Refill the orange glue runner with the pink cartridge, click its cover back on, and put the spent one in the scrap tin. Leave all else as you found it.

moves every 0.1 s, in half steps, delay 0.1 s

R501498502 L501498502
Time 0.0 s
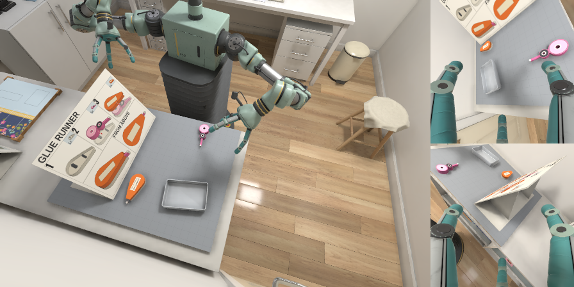C562 R395657431514563424401505486142t500418647i571541647m429541647e337659506 L513668351427564474495533594142t500582647i571459647m429459647e595674405

R499494503 L501494502
R499488503e499490498 L501488502e497490497
R499476503e500480500 L499476503e497480497
R501464502e500466500 L500462504e497466497
R502452504e499456498 L500452504e499454498
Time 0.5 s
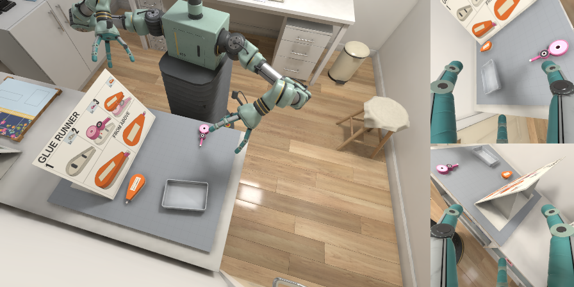C562 R395655431514563424401505486142t500418647i571541647m429541647e337656506 L513666351427564474495533594142t500582647i571459647m429459647e595671405

R502442504e499448494 L500440504e496448495
R501434502e501442493 L501434502e495444493
R501442502e499448494 L501440502e495450493
R499450503e501456497 L501450502e496456495
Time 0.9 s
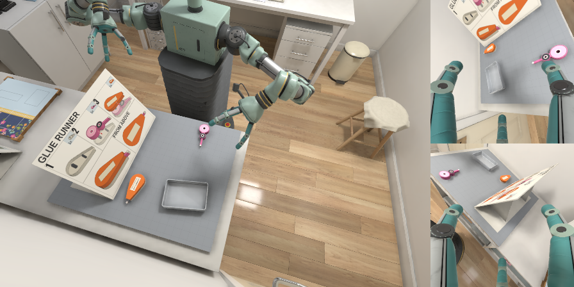C562 R395645431514563424401505486142t500418647i571541647m429541647e337647505 L513656351427564474495533594142t500582647i571459647m429459647e594662404

R499458503e499462498 L499458503e497462499
R499452503e499456498 L499452503e497456497
R501448502e499450498 L499448503e497450499
R502444504e499446498 L501442502e497446499
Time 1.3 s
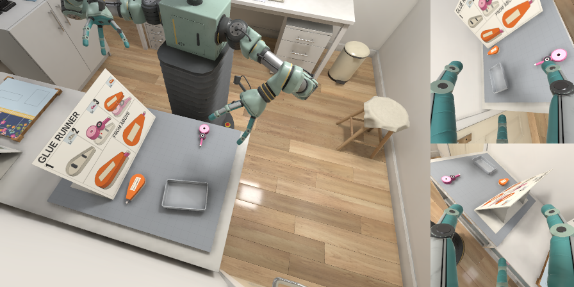C562 R395637431514564424401505486142t500418647i571541647m429541647e337639505 L513648351427564474495533594142t500582647i571459647m429459647e594654404

R502444504e500446500 L501444502e497446497
R501442502e500446500 L501442502e497446499
R501442502e500446500 L499444503e497446499
R499440503e501444497 L499440503e497444497
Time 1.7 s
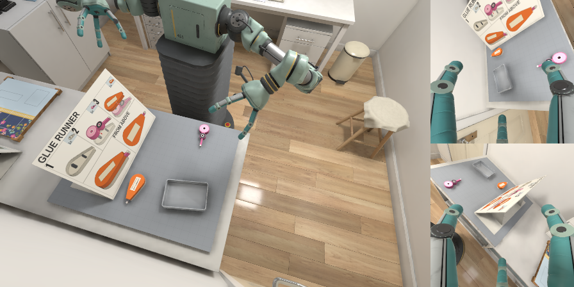C562 R395628431514563424401505486142t500418647i571541647m429541647e337629505 L513638351427564474495533594142t500582647i571459647m429459647e594644404

R499442503e499446498 L500442504e499444498
R499444503e499450498 L502442504e497448497
R502446504e499450498 L502444504e497448499
R502442504e499446498 L501442502e497446497
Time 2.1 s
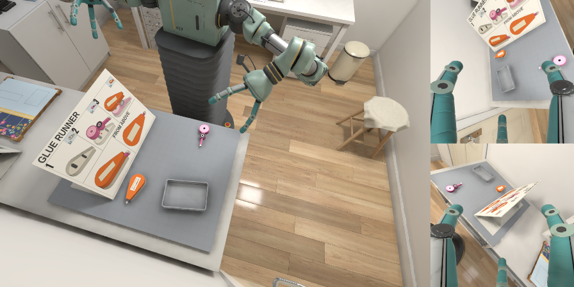C562 R395618431514563424401505486142t500418647i571541647m429541647e337620505 L513628351427564474495533594142t500582647i571459647m429459647e594635404

R502442504e500444500 L499442503e497444499
R499442503e500444500 L499442503e497444499
R499448503e499448503 L500446504e500446500
R499456503e500454504 L502454504e501452502
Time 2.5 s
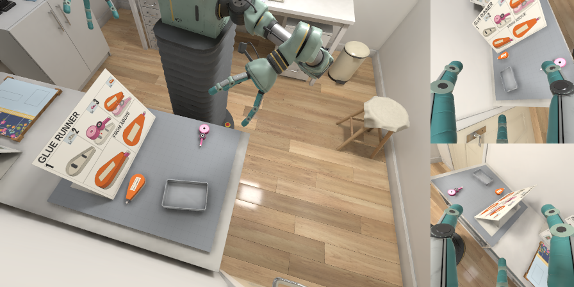C562 R395608431514563424401505486142t500418647i571541647m429541647e337610505 L513619351427564474495533594142t500582647i571459647m429459647e594625405

R501468502e500466504 L502468504e501464502
R502480504 L501480502e501482502
hold
hold
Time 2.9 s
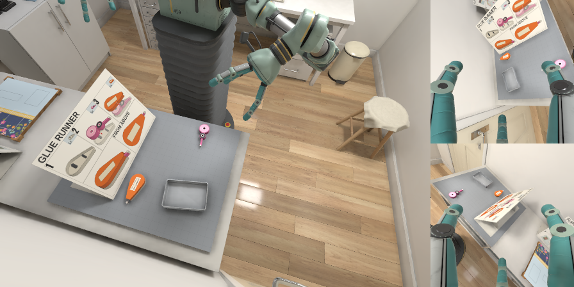C562 R395603431514563424401505486142t500418647i571541647m429541647e337605506 L514614351427564474495533594142t500582647i571459647m429459647e595620405

R499496503
hold
hold
hold
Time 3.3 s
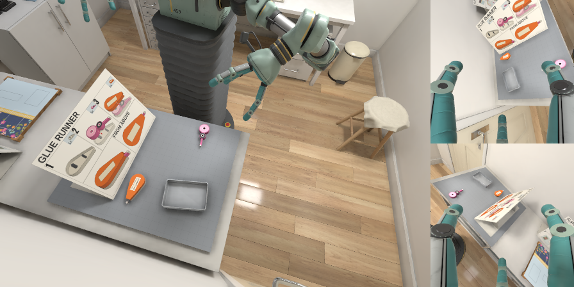C562 R395603431514563424401505486142t500418647i571541647m429541647e337605507 L513614350427564474495533594142t500582647i571459647m429459647e595620405

B501501503
B502504512
B504508525
B506513538
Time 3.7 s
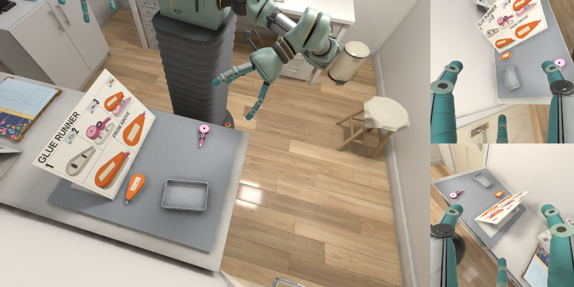C562 R397603428517563424402506483142t500418647i571541647m429541647e338605500 L518613351429564471492533594142t500582647i571459647m429459647e599620408

B509517550
B510520560
B511523568
B512525574
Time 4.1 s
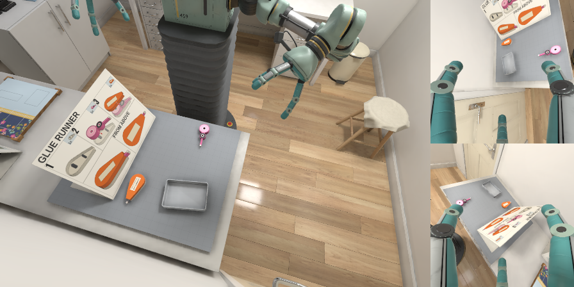C562 R416603407529563428406506467142t500418647i571541647m429541647e346605470 L548614351434564460477533591142t500582647i571459647m429459647e618620421

B513526579
B513527581
B513528581
R502496504 B512527579
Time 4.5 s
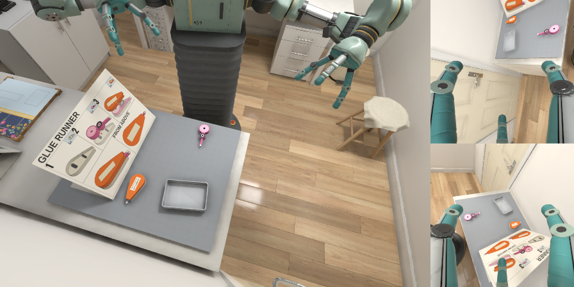C562 R447603386544563437416506447142t500418647i571541647m429541647e364605431 L588613362445564446457533584142t500582647i571459647m429459647e640620445

B511525575
B511523568
B510520559
B508516549
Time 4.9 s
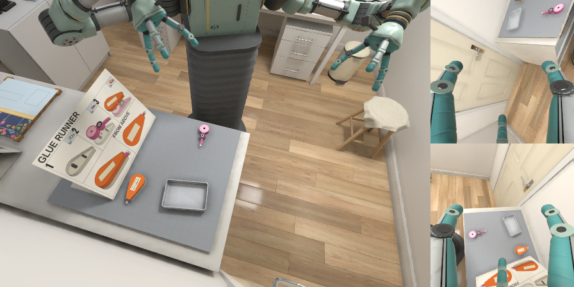C562 R478603374556564447428505431142t500418647i571541647m429541647e386605401 L621614378456563436441533574142t500582647i571459647m429459647e655620470

B506512537
B505508525
B502504512
hold
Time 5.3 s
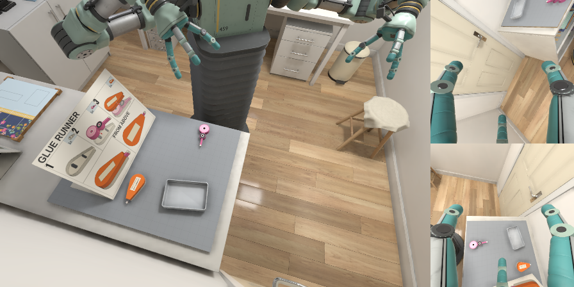C562 R490603371560564451434505425142t500418647i571541647m429541647e397605391 L633613386461563433435533569142t500582647i571459647m429459647e659620480

hold
hold
hold
hold
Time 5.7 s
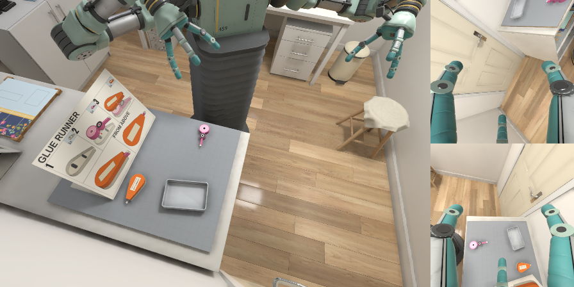C562 R489603371560563451434505426142t500418647i571541647m429541647e397605391 L632613386462564433435533569142t500582647i571459647m429459647e659620480

hold
Lt500488505i494503503m506503503
Lt500456511i480510508m519511508
Lt500425505i459520510m539523510
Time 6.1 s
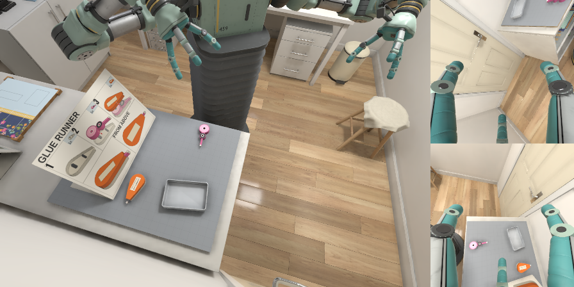C562 R490603371560564451434505426142t500418647i571541647m429541647e397605391 L632613386461564433435533569131t500568652i566462649m434462649e659620480

Lt500406484i451524507m547528507
Lt500427476i462518503m536521503
Li479510500m520512500
Li491505499m508505499
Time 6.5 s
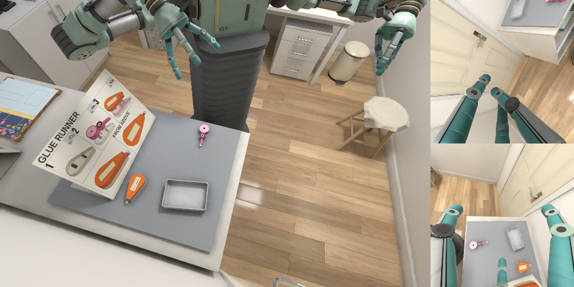C562 R489603371560563451433505426142t500418647i571541647m429541647e397605391 L632613386462564433435533569036t500474636i520483657m477487657e659620480

Li492505497m508505497
Lt500505503i492507488m510506488
Lt500522513i494507470m510505470
Lt500529514i503502461m498498457
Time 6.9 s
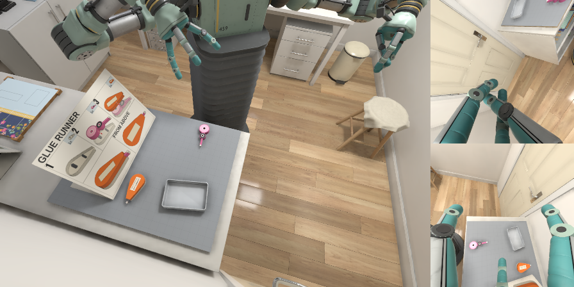C562 R489603371560563451433505426142t500418647i571541647m429541647e397605391 L632613386461564433435533569013t500477638i507493645m492496645e659620480

Lt500524510i508498467m492495464
Lt500520509
Lt500509503i502498488m498497494
Lt500502500i502499494m499499497
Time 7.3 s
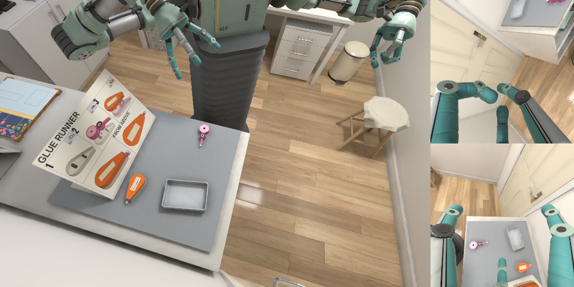C562 R489603371560563451433505426142t500418647i571541647m429541647e397605391 L632613386462564433435533569009t500499647i515491612m484491610e659620480

Rt500502500i498499500m502499500
R497510493504508498500t500511500i491495500m509495500 L491502500501498502500
R492524477507518497500t500512500i490494500m510494500 L482510493504496505500
R488544457513530494500t500510500i491495500m509495500 L470518487508494508500
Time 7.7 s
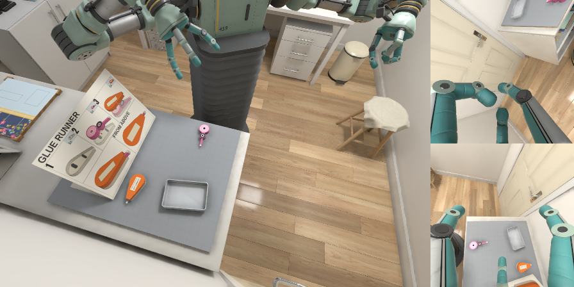C562 R489604369558564450431507428130t500427647i563536647m437536647e397605391 L631614385461564433434532568009t500500647i516491608m484491608e659620479

R482560440516540491500t500507499i491495499m509495499 L464524483508492509500
R478572431517550488500t500506500i491495500m509495500 L458528479509490511500
R476580430517556488500t500505500i491495500m509495500 L453532477512488512500
R471582434516558486500t500506500i490494500m510494500 L448536475514488516500
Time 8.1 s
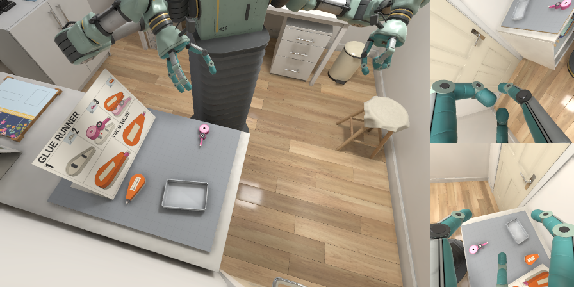C562 R486616357548566442415518451108t500435647i553531647m447531647e396611392 L625619381461565435429524566009t500500647i516491608m484491608e658624475

R470580437515560485500t500507500i496498500m504498500 L442540473516486517500
R466578436514560483500t500508500i496498500m504498500 L440546472516486517500
R464574437512560484500t500508500i497498500m503498500 L437548471516484517500
R462572438512558484500t500502500i492495499m508495499 L435548472516484517500
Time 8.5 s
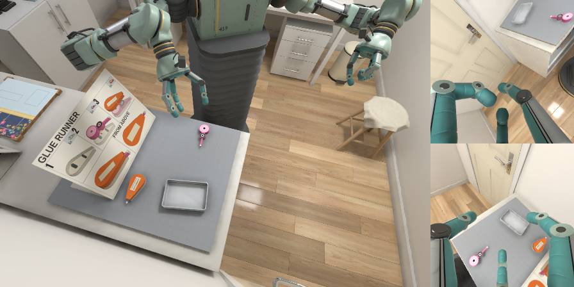C562 R480631345532568434406530486094t500444647i547527647m453527647e397617392 L615627376460567438422510561009t500500647i516491608m484491608e656629467

R460570443512558482500t500498500i499499500m501499500 L434546470517484519500e475540443
R459568446511558480500t500502500i501500500m499500500e507528497 L435546472517486519500e471542443
R459566450510558478500t500505500i494497500m506497500e501496497 L435548472517486519500e470540446
R459564452510558478500t500517498i480489496m520489496e497464497 L436548474518486516500e469540448
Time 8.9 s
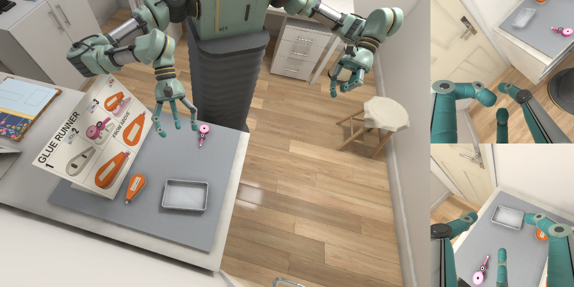C562 R473643335516571431411541521087t500447647i544525647m456525647e398621392 L603636371457569441416494554009t500500647i516491608m484491608e651636458

R456562454509558476500t500501500i501501500m499501500e498444495 L436548474518484516500
R455560458508558474500e498452495 L437546475518484516500
R454560461508556474500e503468492 L437548475518484516500
R456560465510556474500e511482486 L435548476518484516500
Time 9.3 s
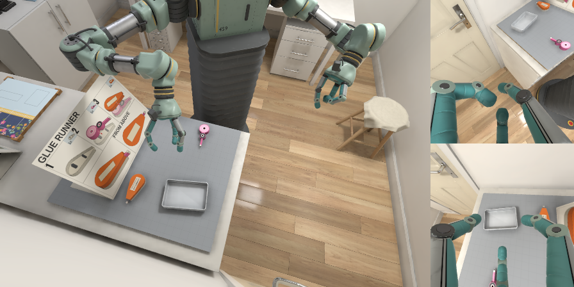C562 R465654327503573432430550551085t500448647i543525647m457525647e397613391 L592645366456571445413480545009t500500647i516491608m484491608e646642450

R457560467510556474500e513498485 L435550476518484516500
R458560470509556472500 L436550478519484518500
R459556472509556472500 L438546477519486518500
R461556476509556472500 L437548480518486516500
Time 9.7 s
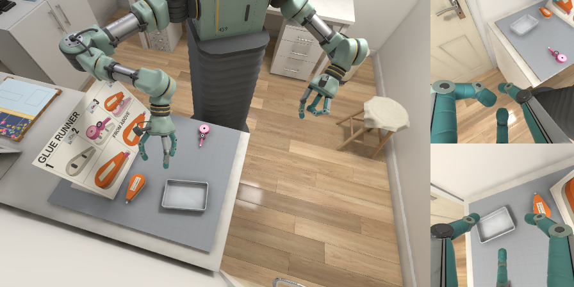C562 R457665321494578438461556573088t500448647i545526647m455526647e398614390 L581654361453572449412466533009t500500647i516491608m484491608e638649442

R462554478509554472500 L437550480518484516500
R461552480509554472500 L437550480520484515500
R461550482509554472500 L435548481520484515500
R463550486512556473500 L435548481520486515500e442540467
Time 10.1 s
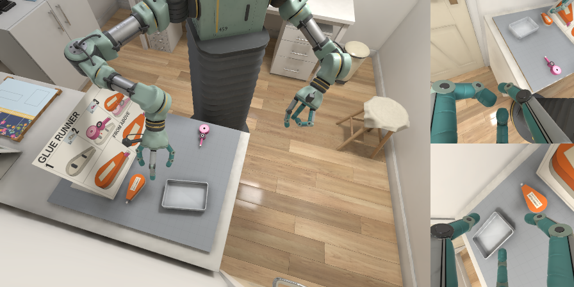C562 R450675317488583446497554584088t500448647i545526647m455526647e400618389 L570663357451574453413455520009t500500647i516491608m484491608e630655437

R465548489512554473500 L435550482520484515500e439542470
R464544492512554473500 L435550482521484517500e438540473
R464542494515554474500 L436550484520484515500e439534475
R465538496515554474500 L436550484522486515500e438532477
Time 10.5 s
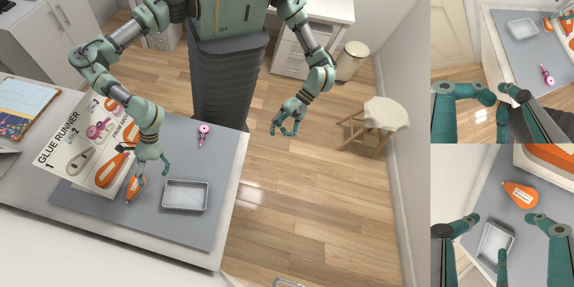C562 R444684315486589457533545583088t500448647i545526647m455526647e401622388 L558672353448574458417445506009t500500647i516491608m484491608e620662432

R469536498517554475500 L436550484522486515500
R468534501517554475500 L436550484522486515500e446522478
R469530503518556477500 L437548486522484515500e454516479
R469526503519556479500 L438548488522484515500
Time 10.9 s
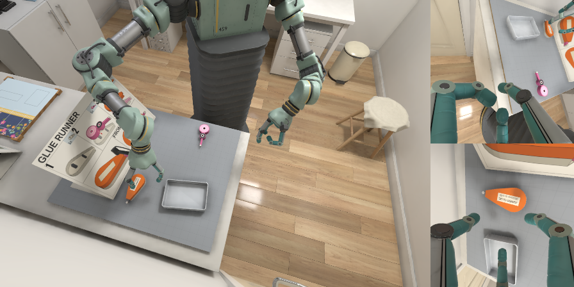C562 R438691315489595472565529571088t500448647i545526647m455526647e402625388 L547682350445575464422438491009t500500647i516491608m484491608e611666428

R469520505520556480500 L438546488522486515500
R470518507522554480500 L443544490519488513500e457508482
R468514507522554481500 L450538491517488510500
R468514507523554483500 L460530494515490509500
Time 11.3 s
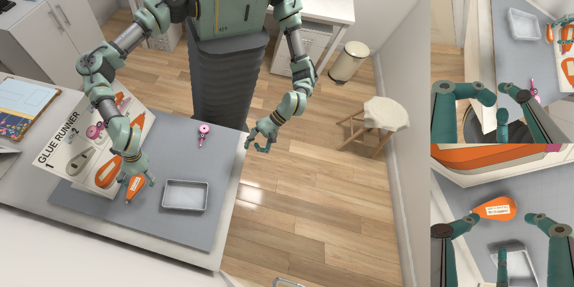C562 R432696315494599488587511548088t500448647i545526647m455526647e405627386 L536690348441575468428434477009t500500647i516491608m484491608e603668425

R470516507523554483500 L465526496512492508500
R479524507517540488500 L472520497510494507500
R487530506510524493500 L478516499509494505500
R498524505 L485508500
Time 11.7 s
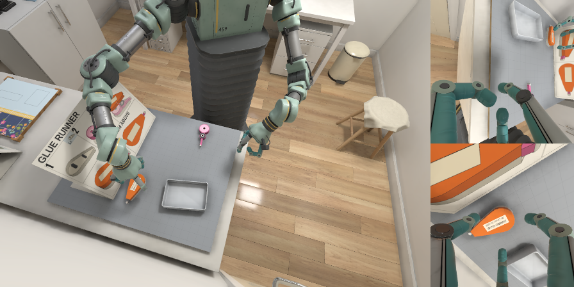C562 R428700316500600500597500524088t500448647i545526647m455526647e408629384 L531694347440574471432433470009t500500647i516491608m484491608e598670424

R500512504
hold
L502498504
hold
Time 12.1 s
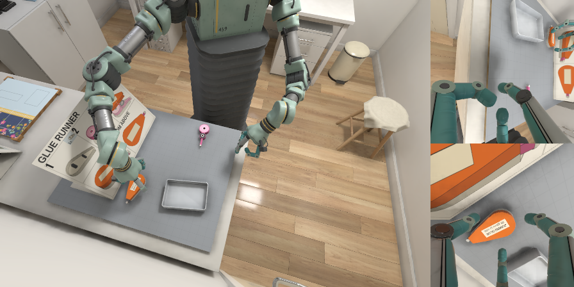C562 R428702317500600501597500523088t500448647i545526647m455526647e409630384 L529695347440574471433433468009t500500647i516491608m484491608e597670424

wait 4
R502494504 L503494503
R502492505 L504494505
hold
L502496504
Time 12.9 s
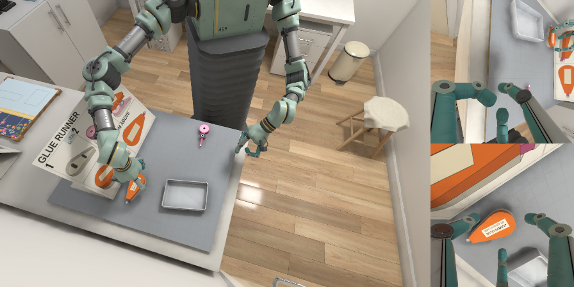C562 R428702317500600501597500523088t500448647i545526647m455526647e408630384 L530695347440574471433433468009t500500647i516491608m484491608e597670424

hold
hold
R495508504t500505500i496497500m504497500
R491520504498502501500
R491528504t500505500i496497500m504497500
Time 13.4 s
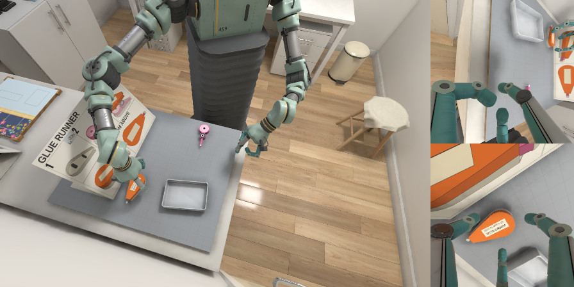C562 R428702317500600500597500523084t500450647i543525647m457525647e408630384 L530695347440574471433433468009t500500647i516491608m484491608e597670424

R495526504t500505500i496498500m504498500
R500516504t500505500i496498500m504498500
R502506504t500505500i496498500m504498500 L502496504
Rt500505500i496498500m504498500
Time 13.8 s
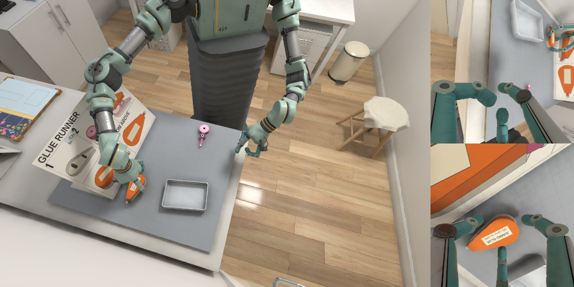C562 R426707317500600500597500522073t500456647i539522647m461522647e409632384 L530695347440574471433433468009t500500647i516491608m484491608e597670424

Rt500505500i496498500m504498500
Rt500505500i496498500m504498500
Rt500505500i496497500m504497500
Rt500505500i496497500m504497500
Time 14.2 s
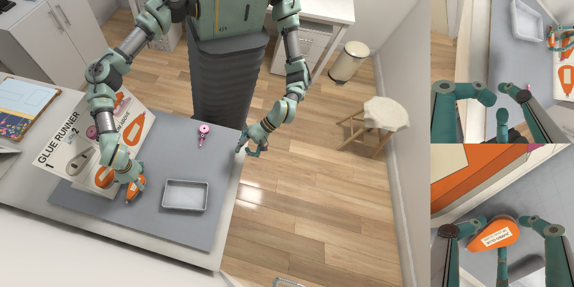C562 R427707317500600500597500522063t500462647i535520647m465520647e409632384 L530694347440574471433433468009t500500647i516491608m484491608e597670424

Rt500506500i495497500m500500499
Rt500501500i495498500m499501500
Ri498500500
Rt500512496i486491495m517490495
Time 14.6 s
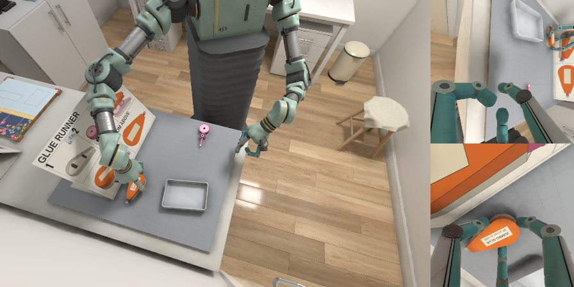C562 R427707317500600500597500523058t500465647i531518647m465520647e409632384 L530694347440574471433433468009t500500647i516491608m484491608e597670424

Rt500525490i472483486m531482487
Rt500533485i463478477m540477478
R502494504i464479478m538477479
R502478504i465480479
R502458504
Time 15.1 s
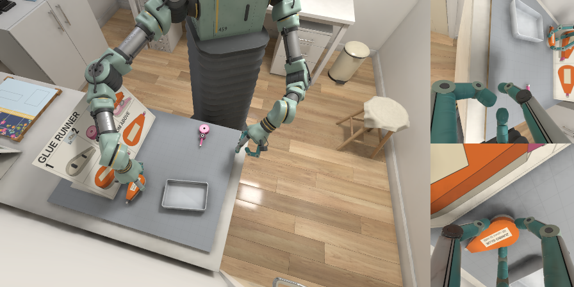C562 R427707317500600500597500523052t500468646i528516645m468520646e409632384 L530695347440574471433433468009t500500647i516491608m484491608e597670424

R503436503500498500500
R509426505500494500500
R530428513500476500500
R556440519500454500500
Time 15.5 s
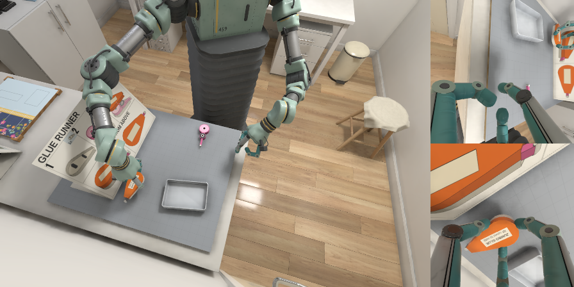C562 R427697317500600500597500525052t500468646i528516645m468520646e406627385 L530694347440574471433433468009t500500647i516491608m484491608e597670424

R579462526500434500500
R590480530502424499500
R596492534502418499500
R598496534500418500500i465480480m537476479
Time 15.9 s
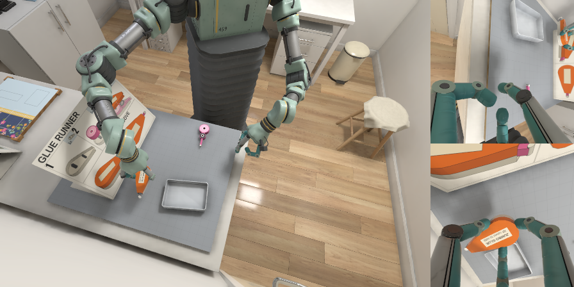C562 R440691321500600500581500559052t500468646i528516645m468520646e407625383 L530695347440574471433433468009t500500647i516491608m484491608e597670424

R598496534500418500500
R598496534500418500500
R598496534500416500500
R600496533500416500500
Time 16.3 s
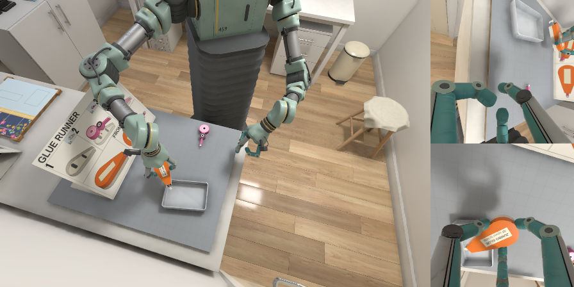C562 R457691327500600500542500591052t500468646i528516645m468519646e412624380 L530695347440574471433433468009t500500647i516491608m484491608e597670424

R598498534502418499500
R598496534502418499500
R598496534502418499500m537475478
R595498532499418498500
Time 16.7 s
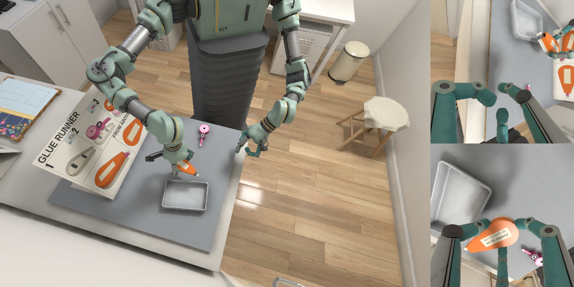C562 R474691332500600501493499600052t500468646i528516645m468519646e420624374 L530695347440574471433433468009t500500647i516491608m484491608e597670424

R591508532499424498500
R580522528499432498500
R557540521500452500500
R532554512500472500500
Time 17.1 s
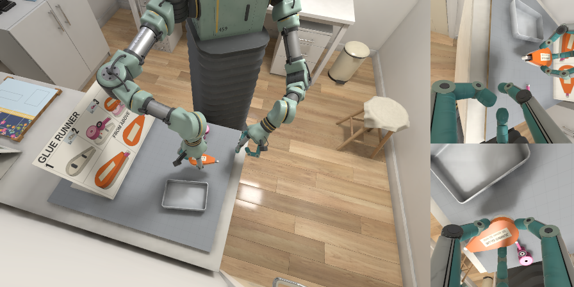C562 R489694337500600500450500587052t500467646i528516645m467519646e428625370 L530694347440574471433433468009t500500647i516491608m484491608e597670424

R511558506
R502554505i467479480
R502542504
R502530504
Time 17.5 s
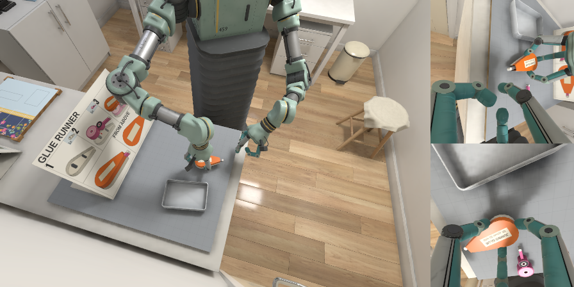C562 R491704338500600501443499582052t500467646i528516645m468519646e431631371 L530695347440574471433433468009t500500647i516491608m484491608e597670424

R501516502
hold
hold
hold
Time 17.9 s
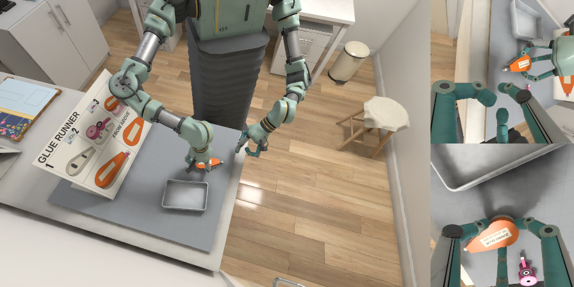C562 R491707338500600500444500583052t500467646i528516645m468519646e431632371 L530694347440574471433433468009t500500647i516491608m484491608e597670424

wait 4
R502498504t500524491i474484487m529480486
R502500504t500508498i490494497m511493497
Rt500499500i501500500m499500500
Rt500498500i502501500m498501500
Rt500497500i502501500m498501500
R501496502t500497500i503501500m497502500
R501482502t500486500i512507500m489506500
